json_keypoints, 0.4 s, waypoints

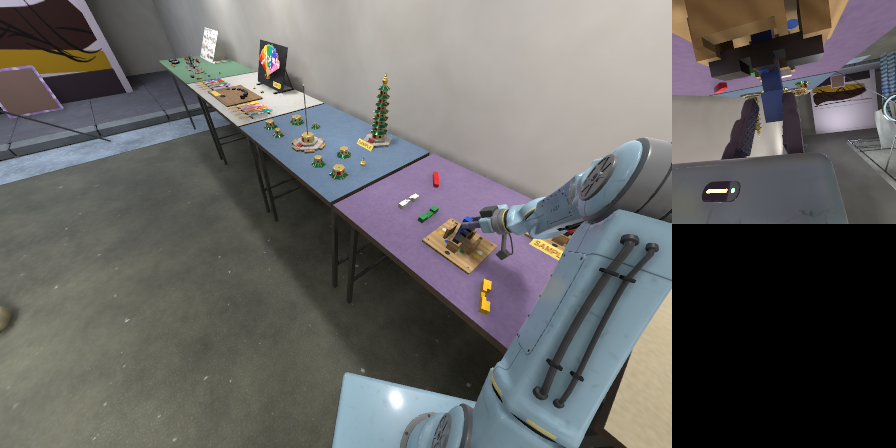R 608 -84 99, 47 57 -68, -77 64 0, 30. Camera 20 201 618, 69 14 -71, 20 -98 0
{"arm": {"points": [551.2, -152.2, 180.4, 626.9, -100.2, 99.4, 588.8, -68.4, 99.4]}}

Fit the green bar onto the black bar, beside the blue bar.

{"arm": {"points": [544.8, -154.0, 201.4, 620.4, -104.2, 118.8, 583.7, -70.8, 120.2]}}
